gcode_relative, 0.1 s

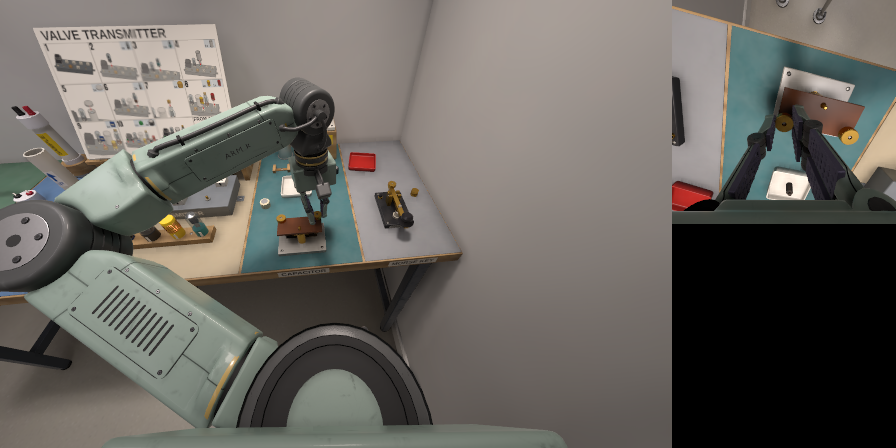R 608 41 83, 0 0 -100, -32 95 0, 21. Base. Camera 233 -1 482, 64 -1 -76, -1 -100 0

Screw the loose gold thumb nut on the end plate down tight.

G91 G1 X0.0 Y0.0 Z0.0 A0.0 B0.0 C-11.8 S0.0
